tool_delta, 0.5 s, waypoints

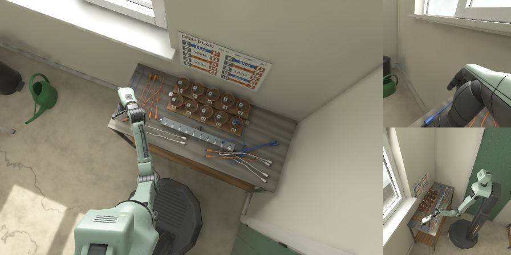R -400 1442 525, -39 91 13, -15 -20 97, 48, tips 20 10 149, 19 102 150, 8 52 89, -14 49 79. Base. Camera 1519, 0 97 24, 100 0 0

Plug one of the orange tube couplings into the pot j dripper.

R503514521504502493499t499501500i500500499m500500500r500500499 B500500500
